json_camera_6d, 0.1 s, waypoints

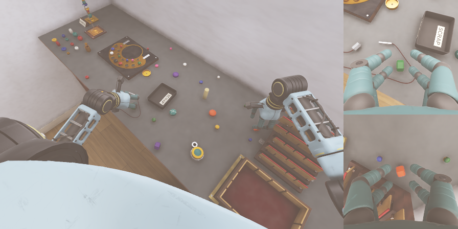R 364 29 672, 5 50 86, 9 -86 50, 32, tips 19 -24 131, 19 24 131, -19 24 131, -19 -24 131. L -187 -72 721, 21 -15 97, 94 29 -16, 32, tips 19 24 131, 19 -24 131, -19 -24 131, -19 24 131. Base. Head 22 60. Camera 675, 0 -50 -87
{"right": {"position": [0.364, 0.029, 0.672], "rotation": [-0.995, -0.052, 0.090, 0.090, -0.862, 0.499], "gripper": 0.032, "thumb": [0.019, -0.024, 0.131], "index": [0.019, 0.024, 0.131], "middle": [-0.019, 0.024, 0.131], "ring": [-0.019, -0.024, 0.131]}, "left": {"position": [-0.187, -0.072, 0.721], "rotation": [0.254, -0.947, -0.198, 0.944, 0.287, -0.161], "gripper": 0.032, "thumb": [0.019, 0.024, 0.131], "index": [0.019, -0.024, 0.131], "middle": [-0.019, -0.024, 0.131], "ring": [-0.019, 0.024, 0.131]}, "base": [0.000, 0.000, 0.000], "head": [0.381, 1.048]}

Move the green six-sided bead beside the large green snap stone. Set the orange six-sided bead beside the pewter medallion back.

{"right": {"position": [0.365, 0.031, 0.676], "rotation": [-0.995, -0.052, 0.090, 0.090, -0.862, 0.499], "gripper": 0.032, "thumb": [0.019, -0.024, 0.130], "index": [0.019, 0.024, 0.132], "middle": [-0.019, 0.024, 0.132], "ring": [-0.019, -0.024, 0.132]}, "left": {"position": [-0.187, -0.071, 0.725], "rotation": [0.255, -0.947, -0.198, 0.944, 0.287, -0.161], "gripper": 0.032, "thumb": [0.019, 0.024, 0.130], "index": [0.019, -0.024, 0.131], "middle": [-0.019, -0.024, 0.131], "ring": [-0.019, 0.024, 0.131]}, "base": [0.000, 0.000, 0.000], "head": [0.381, 1.048]}
